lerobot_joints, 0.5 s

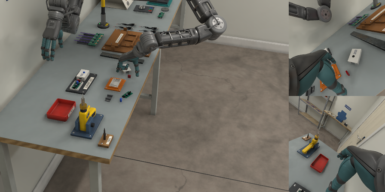R joints 34 5 -11 103 4 -100 12, 609 -184 1038, 0 0 -100, 100 0 0, 96, tips 15 -12 123, 21 106 124, 4 106 125, -13 107 122. L joints 34 45 -59 112 76 -63 -46, 383 78 847, 1 0 -100, 10 99 0, 60, tips 15 4 125, 15 -99 125, 7 -43 74, -10 -40 66. Torso joints 378. Base. Camera 1992 474 1869, -80 -15 -57, -22 98 4
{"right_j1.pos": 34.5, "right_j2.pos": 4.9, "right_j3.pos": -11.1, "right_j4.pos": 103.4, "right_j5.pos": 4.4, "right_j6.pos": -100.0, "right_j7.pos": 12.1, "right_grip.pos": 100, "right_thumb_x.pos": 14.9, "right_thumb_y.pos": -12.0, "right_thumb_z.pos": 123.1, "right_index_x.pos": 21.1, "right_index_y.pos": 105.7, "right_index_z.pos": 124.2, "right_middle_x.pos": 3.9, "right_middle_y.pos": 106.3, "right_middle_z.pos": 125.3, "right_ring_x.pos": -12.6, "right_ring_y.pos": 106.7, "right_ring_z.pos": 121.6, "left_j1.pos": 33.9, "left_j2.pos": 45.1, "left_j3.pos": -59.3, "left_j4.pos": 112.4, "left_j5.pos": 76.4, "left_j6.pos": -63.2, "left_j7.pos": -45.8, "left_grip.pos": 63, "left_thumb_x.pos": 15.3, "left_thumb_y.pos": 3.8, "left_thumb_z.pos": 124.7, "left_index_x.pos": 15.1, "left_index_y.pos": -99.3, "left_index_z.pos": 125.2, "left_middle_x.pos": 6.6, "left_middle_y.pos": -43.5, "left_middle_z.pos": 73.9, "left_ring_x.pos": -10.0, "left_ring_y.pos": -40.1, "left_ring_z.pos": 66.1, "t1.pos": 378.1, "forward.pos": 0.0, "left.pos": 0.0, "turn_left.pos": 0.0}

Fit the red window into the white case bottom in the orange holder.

{"right_j1.pos": 34.5, "right_j2.pos": 4.9, "right_j3.pos": -11.1, "right_j4.pos": 103.5, "right_j5.pos": 4.4, "right_j6.pos": -100.0, "right_j7.pos": 12.1, "right_grip.pos": 100, "right_thumb_x.pos": 14.9, "right_thumb_y.pos": -12.0, "right_thumb_z.pos": 123.1, "right_index_x.pos": 21.1, "right_index_y.pos": 105.6, "right_index_z.pos": 124.2, "right_middle_x.pos": 3.9, "right_middle_y.pos": 106.3, "right_middle_z.pos": 125.3, "right_ring_x.pos": -12.6, "right_ring_y.pos": 106.7, "right_ring_z.pos": 121.6, "left_j1.pos": 28.7, "left_j2.pos": 49.2, "left_j3.pos": -56.9, "left_j4.pos": 119.7, "left_j5.pos": 64.8, "left_j6.pos": -56.4, "left_j7.pos": -25.1, "left_grip.pos": 31, "left_thumb_x.pos": 15.3, "left_thumb_y.pos": -17.4, "left_thumb_z.pos": 124.9, "left_index_x.pos": 15.1, "left_index_y.pos": -77.3, "left_index_z.pos": 125.5, "left_middle_x.pos": 6.6, "left_middle_y.pos": -43.5, "left_middle_z.pos": 74.0, "left_ring_x.pos": -10.0, "left_ring_y.pos": -40.1, "left_ring_z.pos": 66.2, "t1.pos": 378.1, "forward.pos": -0.1, "left.pos": 0.0, "turn_left.pos": 0.0}
